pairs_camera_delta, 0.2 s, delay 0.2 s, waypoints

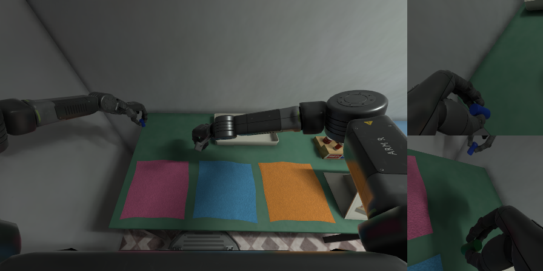R -12 43 697, 0 61 79, -68 -58 45, 11, tips 14 33 124, 24 57 125, 6 61 125, -10 42 56, -22 42 51. L -304 -70 770, 0 61 79, -45 71 -55, 11, tips 15 -33 124, 24 -58 125, 6 -59 125, -10 -42 56, -22 -41 51. Base. Head 0 52. Camera 678, 0 -61 -79

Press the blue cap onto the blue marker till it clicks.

R: position x=+30 y=-48 z=-13 rotation rx=-0.1 ry=-2.2 rz=-2.9 grip=-11 thumb thumb_x=+2 thumb_y=+15 thumb_z=-5 index index_x=-1 index_y=-6 index_z=-2 middle middle_x=+0 middle_y=-6 middle_z=-2 ring ring_x=+0 ring_y=-1 ring_z=+1 little little_x=+1 little_y=-1 little_z=+1 | L: position x=+50 y=-3 z=-36 rotation rx=-0.3 ry=+2.3 rz=+2.9 grip=-11 thumb thumb_x=+2 thumb_y=-14 thumb_z=-4 index index_x=-2 index_y=+8 index_z=-3 middle middle_x=+0 middle_y=+7 middle_z=-3 ring ring_x=+0 ring_y=+0 ring_z=+0 little little_x=+1 little_y=+0 little_z=+1 | base forward=+0 left=+1 turn_left=+0.0
